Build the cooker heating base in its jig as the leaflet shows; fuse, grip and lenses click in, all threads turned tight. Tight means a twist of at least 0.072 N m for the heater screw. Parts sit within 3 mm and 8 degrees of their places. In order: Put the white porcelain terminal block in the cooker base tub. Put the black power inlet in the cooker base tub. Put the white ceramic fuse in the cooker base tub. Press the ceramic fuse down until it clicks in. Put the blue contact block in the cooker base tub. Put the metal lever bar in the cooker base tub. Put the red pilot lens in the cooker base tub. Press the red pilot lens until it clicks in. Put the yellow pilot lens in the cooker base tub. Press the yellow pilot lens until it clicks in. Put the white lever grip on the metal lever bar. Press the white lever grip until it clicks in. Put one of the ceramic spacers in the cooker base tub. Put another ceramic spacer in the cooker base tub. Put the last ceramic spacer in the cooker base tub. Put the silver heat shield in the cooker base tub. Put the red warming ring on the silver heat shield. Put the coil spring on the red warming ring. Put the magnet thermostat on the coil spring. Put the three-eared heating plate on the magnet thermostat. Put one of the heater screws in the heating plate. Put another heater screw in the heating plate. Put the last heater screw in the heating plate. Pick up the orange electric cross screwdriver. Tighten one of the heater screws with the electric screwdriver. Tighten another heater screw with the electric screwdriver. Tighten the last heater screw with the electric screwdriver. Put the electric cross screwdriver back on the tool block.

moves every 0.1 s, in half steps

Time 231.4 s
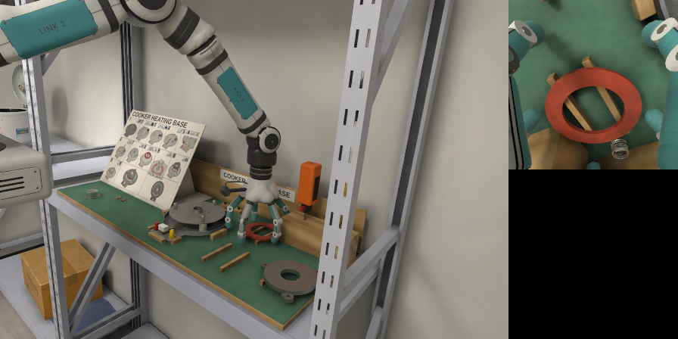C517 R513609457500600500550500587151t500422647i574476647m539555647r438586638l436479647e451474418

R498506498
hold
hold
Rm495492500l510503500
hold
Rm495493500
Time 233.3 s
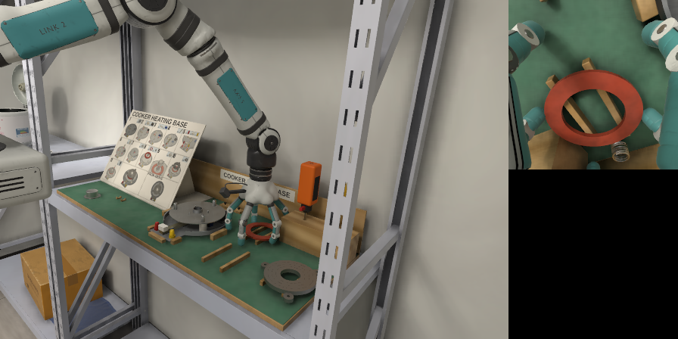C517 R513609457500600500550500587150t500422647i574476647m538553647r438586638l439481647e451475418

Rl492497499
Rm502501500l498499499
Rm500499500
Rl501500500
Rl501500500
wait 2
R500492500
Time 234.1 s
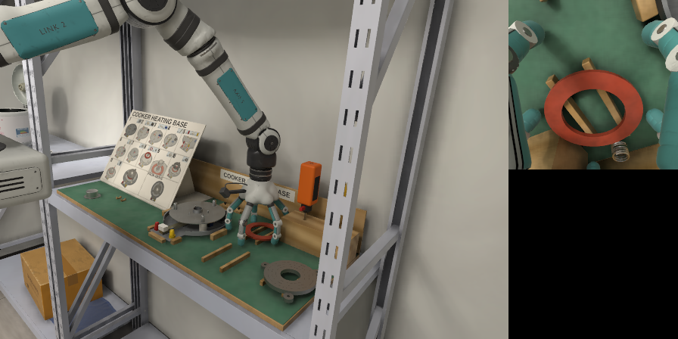C517 R513609457500600500550500587152t500422647i574476647m540555647r438586638l436479647e451475418

R500482500
R498474498
R498472498
R498472498
R498472498
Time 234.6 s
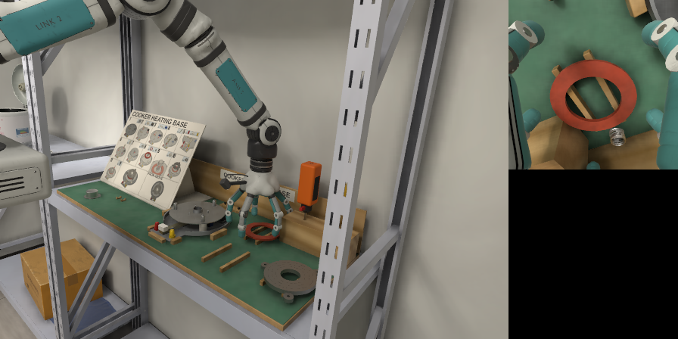C517 R513602457500600500550500587152t500422647i574476647m540555647r438586638l436479646e449471417

R498482498
hold
hold
R500512500
R500524500
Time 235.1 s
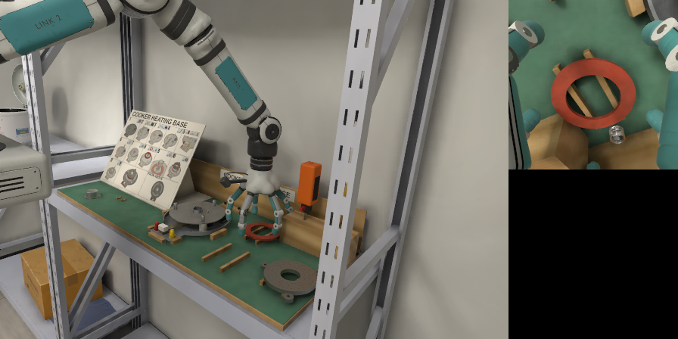C517 R513603457500600500550500587152t500422647i574476647m540555647r438586638l436479646e449471417

R500528500
R498526498
R498520498
R498514498
R498508498
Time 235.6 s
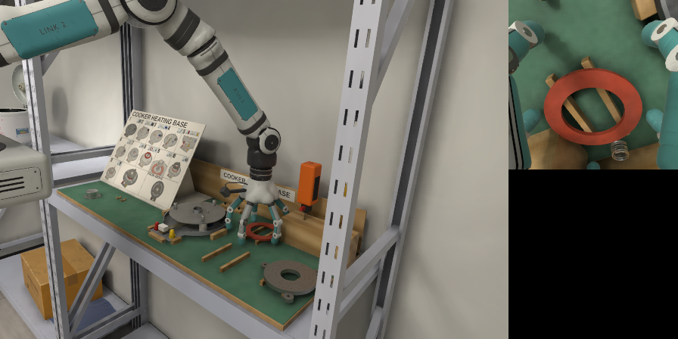C517 R513609457500600500550500587152t500422647i574476647m540555647r438586638l436479646e451475418

hold
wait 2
Rm495492501l509503501
hold
Rm494493500l509503500
Rm496495500l506502500
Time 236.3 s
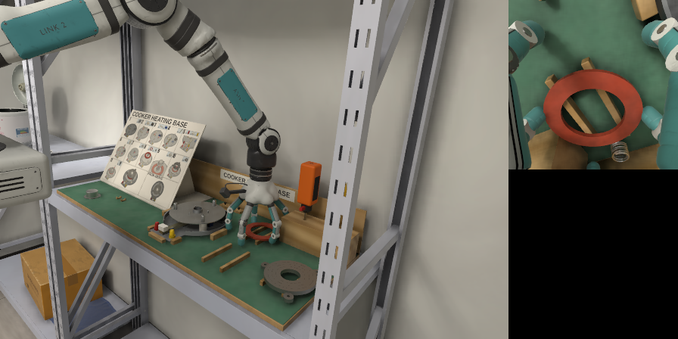C517 R513609457500600500550500587146t500422647i574476647m535548647r438586638l444482647e451475418

Rm497496499l504501499
Rm497496499l504501499
Rm496495499l505501499
Rm494494499l507502499
Rl508504500
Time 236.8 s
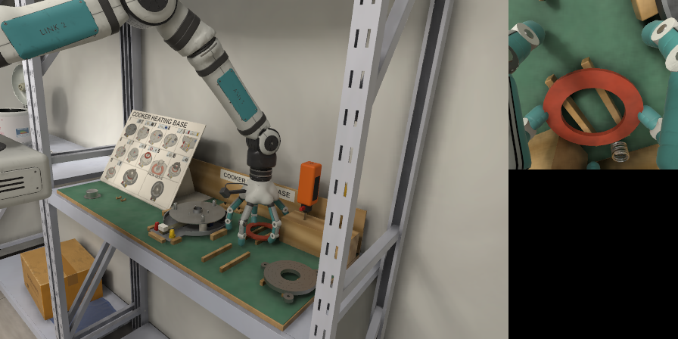C517 R513609457500600500550500587144t500422647i574476647m534546646r438586638l446481646e451475418

Rm493494500
Rm493495500l507506500
hold
hold
R500494498
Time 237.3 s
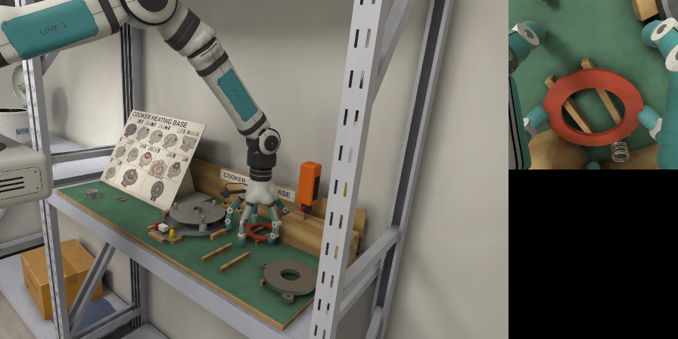C517 R513609457500600500550500587144t500422647i574476647m533546647r438586638l446482647e451475418

R500492498
R500488498
R498486498
hold
R498496500500500502500
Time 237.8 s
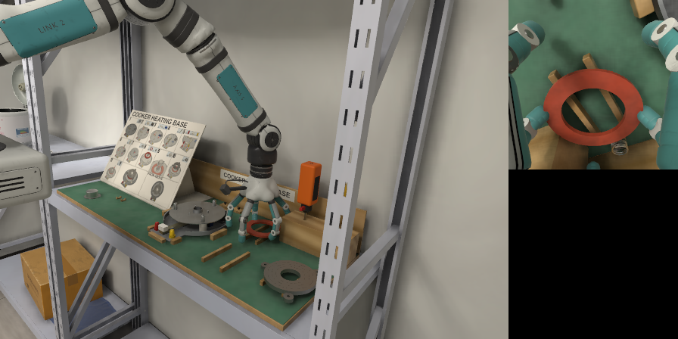C517 R513607457500600500550500587144t500422647i574476647m533546647r438586638l446482647e450474418

R498498500
hold
R498494498
R496474498500498500500
R486452501500496500500
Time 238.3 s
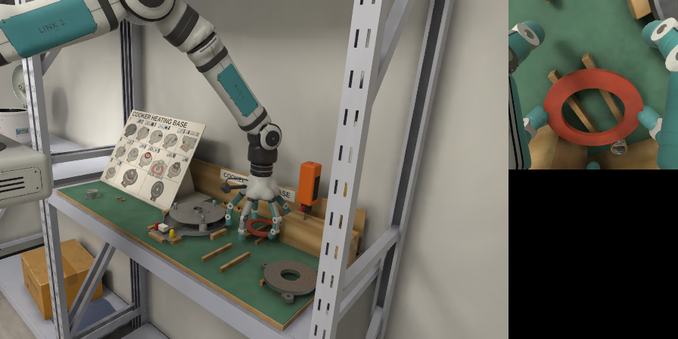C517 R513605457499600500549501587144t500422647i574476647m533546647r438586638l446482647e450473417

R456438510500490498500
R421436519500484500500
R397450525500480500500
R385472529500480500500
R381492529500480500500
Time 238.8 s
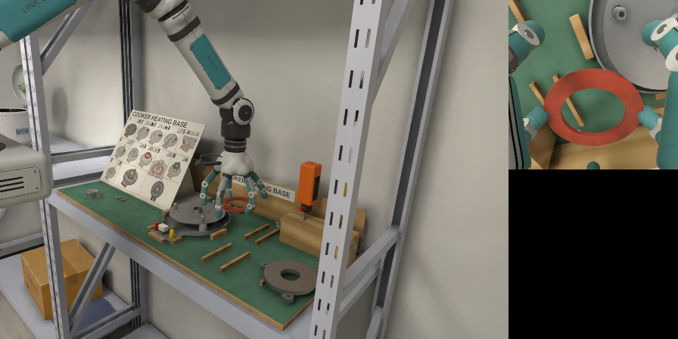C517 R492592463500600500536500593144t500422647i574476647m533546647r438586638l446482647e436457418

R385504529500480502500
R397516523500480502500
R415526518500484502500
R445532512500488502500
R472532505502492502500
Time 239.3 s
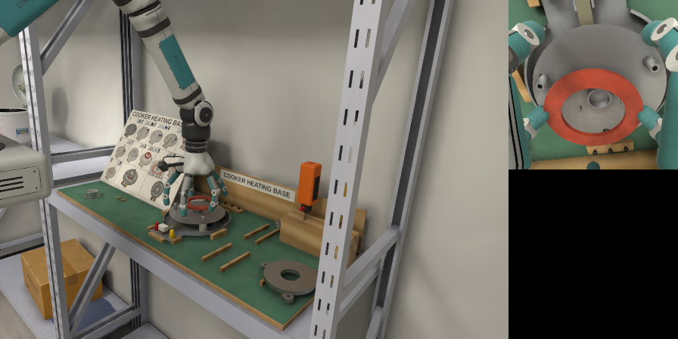C517 R467597470500600499521501598144t500422647i574476647m533546647r438586638l446482647e426454423

R490520500
hold
R500498498500500500500
hold
hold
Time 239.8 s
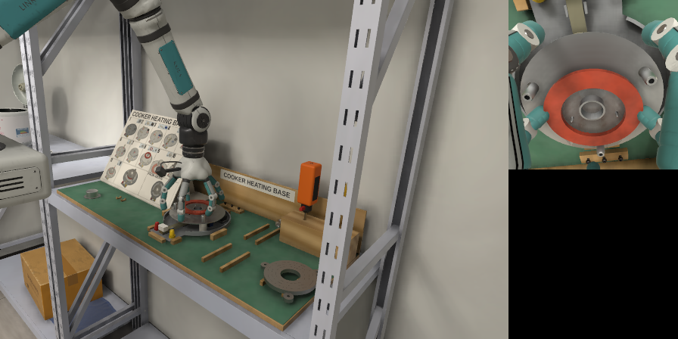C517 R466600470499600500519500598144t500422647i574476647m533546647r438586638l446482647e427455425

hold
hold
hold
R502498496
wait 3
R500498498500500498500
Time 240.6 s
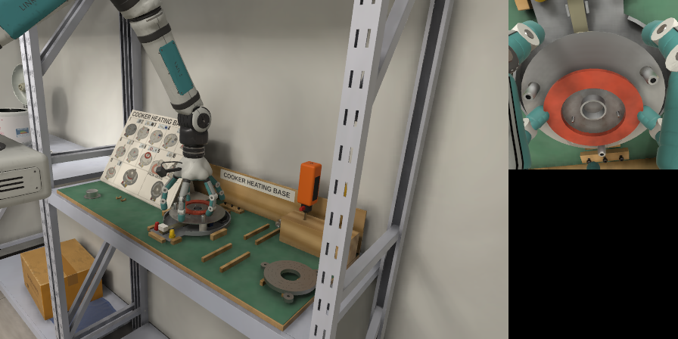C517 R466600470499600500519500598144t500422647i574476647m533546647r438586638l446482647e427455425

R500500498502500496500
R500502496
R500504496
R500504498
R500504498
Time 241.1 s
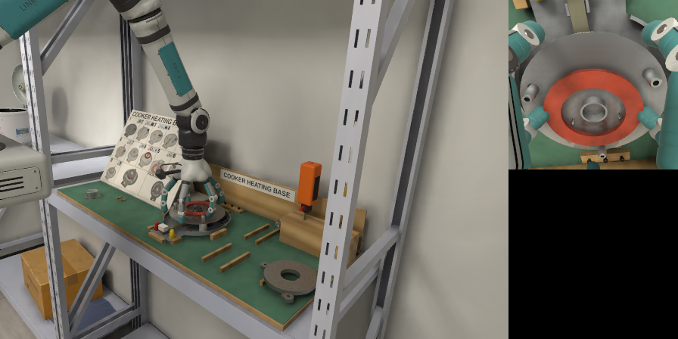C517 R466601470501600501519499598144t500422647i574476647m533546647r438586638l446482647e427455425

hold
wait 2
Rm505508500l491497500
hold
Rm506507500l491497500
Rm505506499l492497499
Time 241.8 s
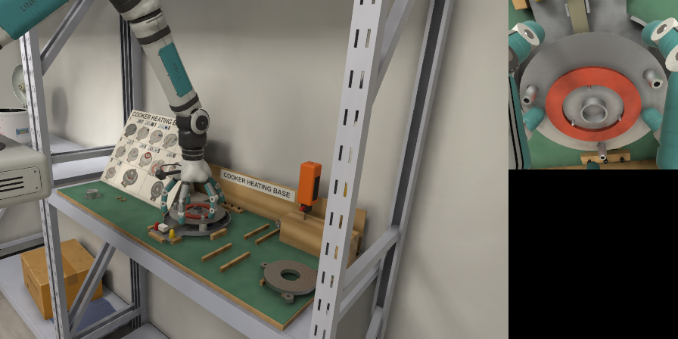C517 R466602470501600501519499598150t500422647i574476647m538553647r438586638l438480647e427455425

Rm502502500l497499500
hold
Rl501500500
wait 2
R500494498
R500488498
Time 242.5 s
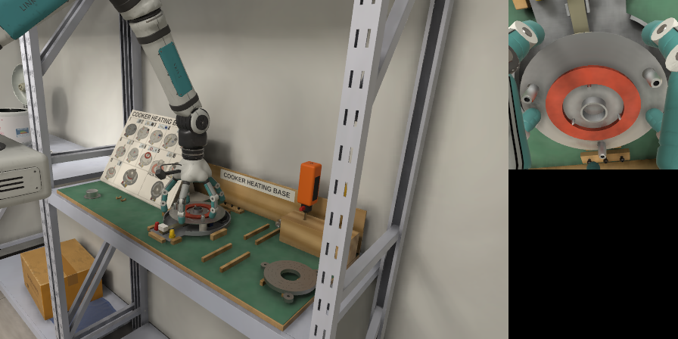C517 R466601470501600501519499598152t500422647i574476647m540555647r438586638l436479647e427455425

R498480498
R498470498
R500462498
R502462498
R502474498
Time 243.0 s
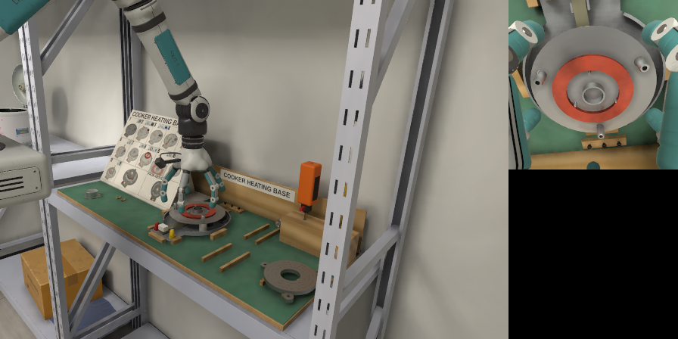C517 R466593470501600501519499598152t500422647i574476647m540555647r438586638l436479647e424451422

hold
hold
hold
R528490495506510496500t500502500i497501500m499498500r512484509l503501500
R558480495512520493500t500506500i494502500m497495500r514481509l506502500
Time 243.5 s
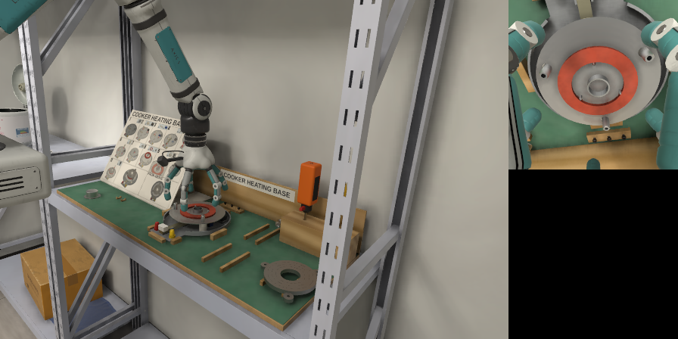C517 R470591470503600503524496597144t500423647i572477647m539554647r444578643l437479647e424450420

R586482496514526491500t500509500i491503500m495493500r513481507l509503500
R600490496516528491500t500509500i490503500m494491500r509487502l510504500
R606498495516528491500t500506500i490503500m493491500r507490501l511504500
R608500495516528491500t500505500i489503500m493491500r507491500l511504500
R606506495518526491500t500506500i489504500m493491500r507491500l511503500
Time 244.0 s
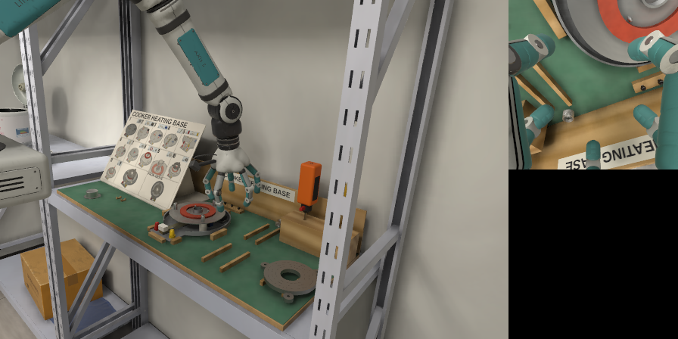C517 R498590469514598516547479586109t500435647i557481647m530542647r458558647l452485647e433454416

R604510495518526493500t500508500i489504500m493491500r507491500l511503500
R594516496518524493500t500509500i489504500m493490500r506491500l511504500
R582522498518522493500t500509500i489503500m497495500r506491500l505502500
R558528497514518495500t500509500i489503500m497495500r507491500l505502500
R536532496510514496500t500510500i489504500m498497500r507490500
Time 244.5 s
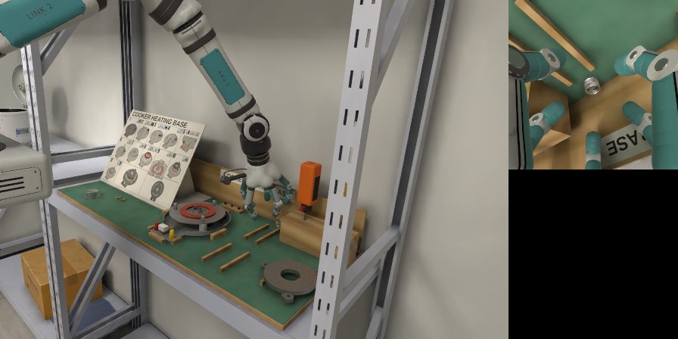C517 R520596468522594526561465571081t500448647i541486647m523531647r468544647l464488647e445463414

R514520497506508498500t500510500i495502500r507490500
R502506498t500511500i495502500r507490500
Rt500506500r507491500
Rt500506500r503496500
Rt500504500r503496500
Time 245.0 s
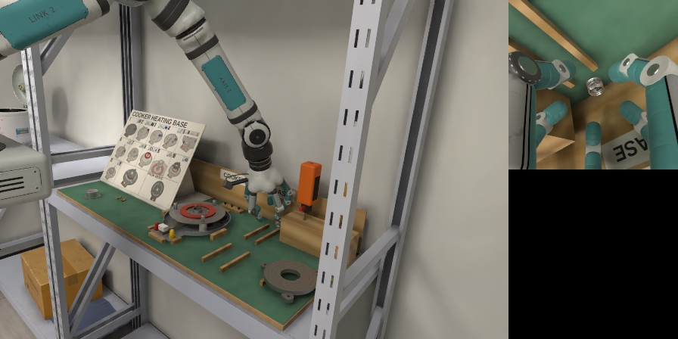C517 R521598468524593528563464569061t500461647i535489647m522530647r477532647l465489647e447466414

Rt500504499i496501499m497496499r502497499l504501499
Rt500502500i500500499m499500500r502497500l500500499
R496498500
Ri502499500l498499500
Rm501501500
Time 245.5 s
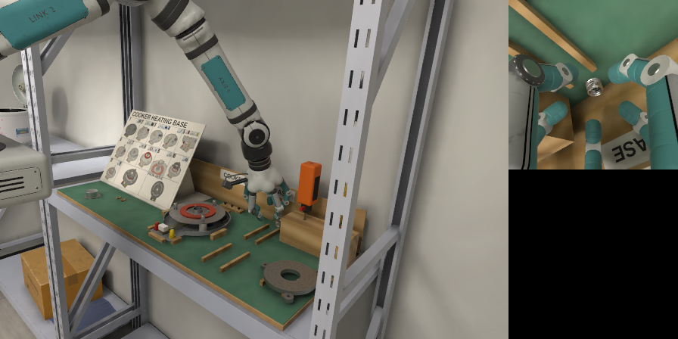C517 R521598469524593528563464569056t500464647i535489646m521530647r479529647l465489646e447466415

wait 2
Rt500514503i517495502l509503502
Rt500520499i521493503
Rt500530488i521493502l509503502
Rt500535476i521493500l511504500
Rt500531475i522493498l512504498
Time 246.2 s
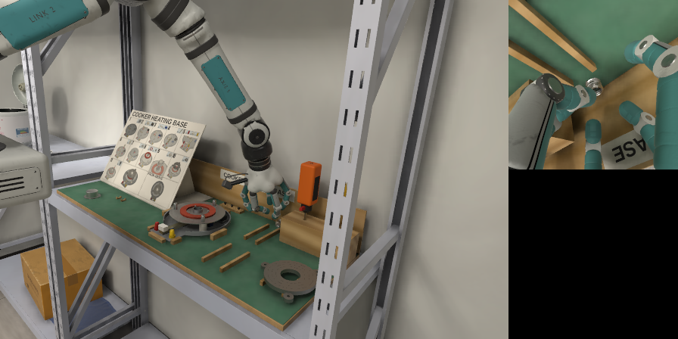C517 R521598469524593528563464569034t500497637i559481649m521530647r479529647l475492649e447466415

Rt500523478i522493496
Rt500519480i521493495
Rt500513479i521493492
Ri521493491
Ri520494490
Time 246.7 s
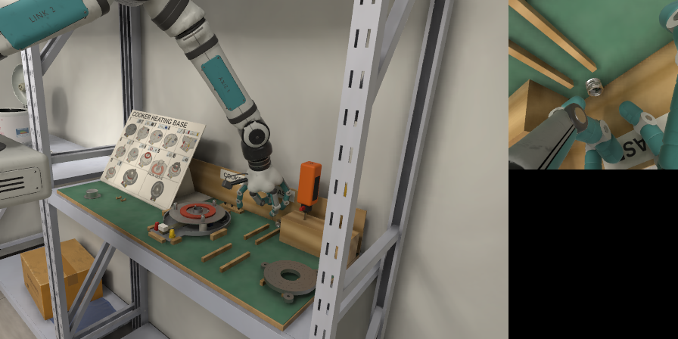C517 R521598469524593528563464569051t500528603i592470641m521530647r479529647l484495647e447466415

Ri515495491
Rt500500499i512496492
Ri509497494l509503499
Rl518506488
Rl518506488
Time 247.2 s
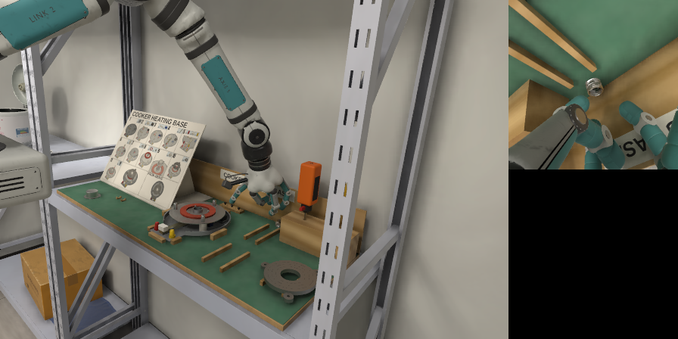C517 R521598469524593528563464569051t500528600i612464630m521530647r479529647l492498644e447466415

Rl518506487
Rl516505485
Rl513504485
Rl509503489
Rl505502491
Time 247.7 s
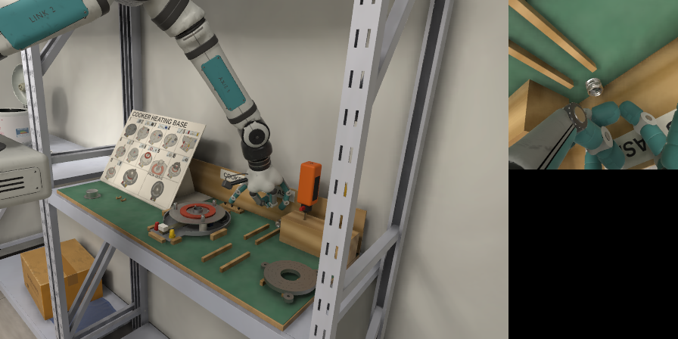C517 R521598469524593528563464569051t500528600i612463629m521530647r479529647l515505623e447466415

Rl503501492
Rl502501493
Rl502501492
Rl502500492
Rl502500492
R500500498l503500496
R510518500l503500495
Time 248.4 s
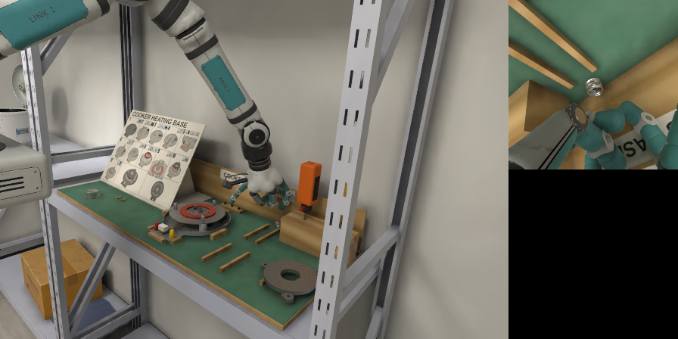C517 R521598469524593528563464569052t500529597i612463629m521530647r479529647l517506614e447466415

R520534503502500498500
R520538503
R516528501t500499503
R506514498t500499504l502500495
Rt500499503
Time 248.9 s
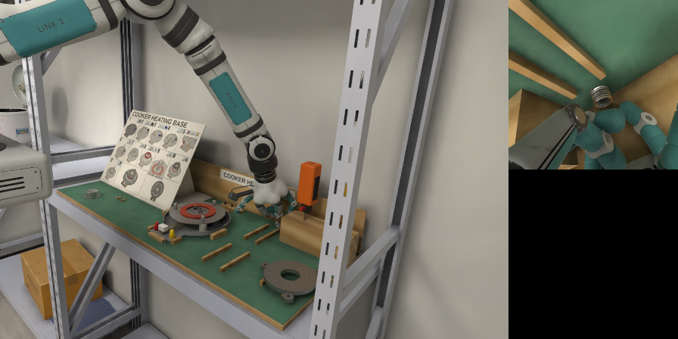C517 R526606469524593528563463569052t500529597i612463629m521530647r479529647l517506614e451473416

Rt500499503
hold
hold
R498506500
R498514500l503501495
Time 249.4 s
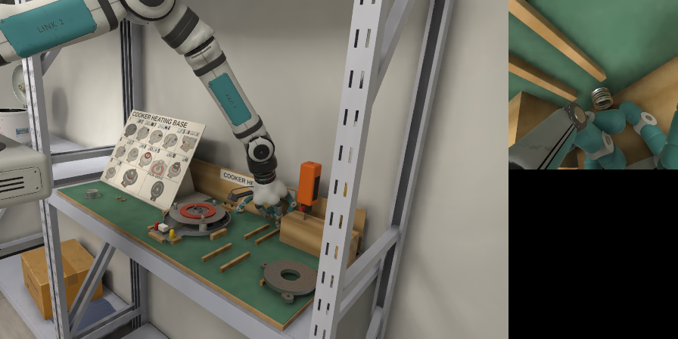C517 R525607469524593528563463569052t500529598i612463629m521530647r479529647l517506613e451473416

R498518500t500499504l503501495
R500518500t500499503
R500514500t500499503
R500510500l503500495
hold
